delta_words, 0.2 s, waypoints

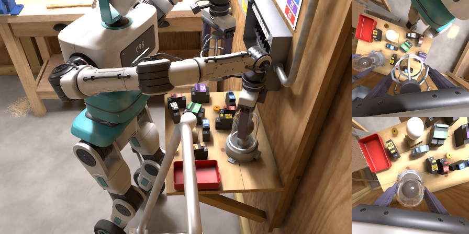R 219 775 775, 0 100 0, 42 0 91, 84. L 130 650 1001, 0 100 0, -50 0 86, 106. Base. Camera 902, -1 69 73, 100 2 0

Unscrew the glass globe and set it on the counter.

R left 1 up 1 ccw 30 close 11 L right 0 close 12 B500500500
